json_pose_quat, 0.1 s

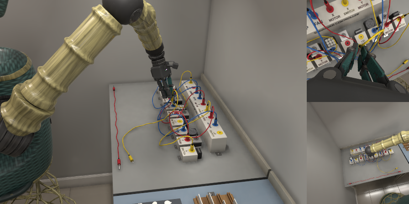R 733 -9 159, 19 -30 -94, -84 -54 0, 11. Base. Camera 175 -1055 810, 36 78 -51, 91 -41 1
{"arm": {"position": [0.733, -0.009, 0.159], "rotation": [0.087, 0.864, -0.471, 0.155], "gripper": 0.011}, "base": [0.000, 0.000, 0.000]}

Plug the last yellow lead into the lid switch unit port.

{"arm": {"position": [0.748, -0.050, 0.133], "rotation": [0.094, 0.865, -0.463, 0.172], "gripper": 0.000}}
